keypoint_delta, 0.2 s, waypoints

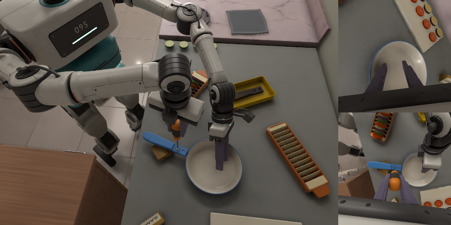R -3 588 283, 0 100 1, 90 0 -44, 28. L 152 764 238, 5 81 -58, -45 -50 -74, 48. Base. Camera 798, -4 86 50, 100 4 0

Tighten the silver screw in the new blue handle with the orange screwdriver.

R501497499525500487475500513 L500508500496500498500504505 B500500500
